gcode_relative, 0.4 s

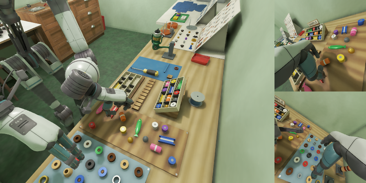R 583 -333 172, 0 0 -100, 100 0 0, 119, tips 21 -14 152, 30 130 154, 6 130 155. L 611 -68 36, 2 3 -100, -62 -78 -4, 19, tips 24 -30 133, 25 -86 135, 8 -54 93. Base. Camera 876 -366 582, -33 60 -73, 89 45 -3

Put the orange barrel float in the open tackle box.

T2 G91 G1 X20.3 Y-13.0 Z-22.0 A-0.5 B0.1 C0.1 S19.5
